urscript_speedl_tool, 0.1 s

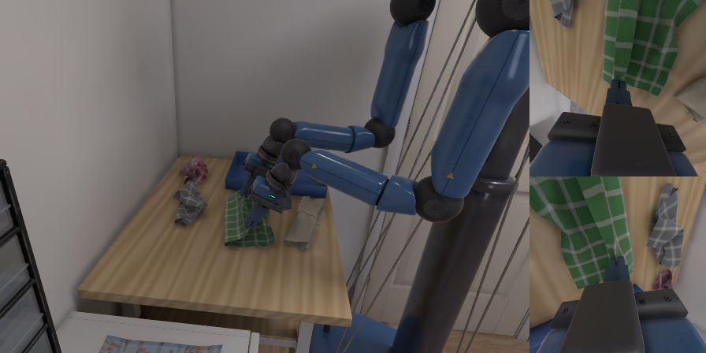R -27 520 942, -44 89 -5, -89 -45 -3, 2. L -4 517 773, -45 89 -2, 89 45 4, 2. Base. Camera 583, 3 44 90, 100 -6 0

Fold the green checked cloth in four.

speedl(in_tool([-0.001, -0.067, 0.013, 0.00, 0.00, 0.00]), a=5) # right
rq_move(245) # right
speedl(in_tool([0.001, 0.062, 0.016, -0.05, -0.02, 0.01]), a=5) # left
rq_move(245) # left
set_base([0.000, 0.000, 0.00])
